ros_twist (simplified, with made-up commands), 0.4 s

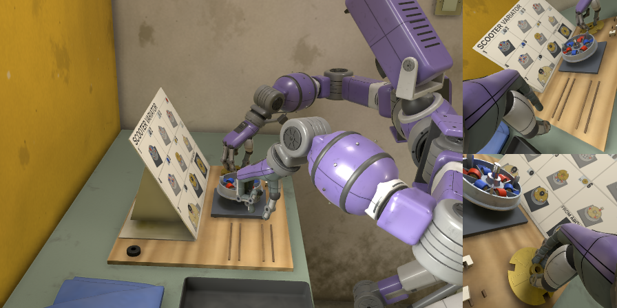R 553 -192 37, 0 0 -100, 83 56 0, 17, tips 15 30 124, 24 61 126, 6 62 125, -10 40 63. L 471 239 150, 0 0 -100, -82 57 0, 11, tips 15 -28 124, 15 -65 125, 7 -43 74, -10 -40 66. Base. Camera 440 1114 657, 9 -91 -40, -99 -11 2

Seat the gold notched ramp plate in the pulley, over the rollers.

right_twist: {linear: {x: -0.003, y: 0.022, z: 0.069}, angular: {x: 0.00, y: 0.00, z: -0.07}}
right_gripper: {position: 0.002}
right_thumb: {thumb_x: -0.001, thumb_y: 0.001, thumb_z: 0.000}
right_index: {index_x: 0.000, index_y: -0.004, index_z: 0.000}
right_middle: {middle_x: 0.000, middle_y: -0.004, middle_z: -0.001}
right_ring: {ring_x: 0.000, ring_y: 0.000, ring_z: -0.010}
left_twist: {linear: {x: 0.000, y: 0.000, z: 0.000}, angular: {x: 0.00, y: 0.00, z: 0.00}}
left_gripper: {position: 0.011}
left_thumb: {thumb_x: 0.000, thumb_y: 0.000, thumb_z: 0.000}
left_index: {index_x: 0.000, index_y: 0.000, index_z: 0.000}
left_middle: {middle_x: 0.000, middle_y: 0.000, middle_z: 0.000}
left_ring: {ring_x: 0.000, ring_y: 0.000, ring_z: 0.000}
cmd_vel: {linear: {x: 0.000, y: 0.000}, angular: {z: 0.000}}
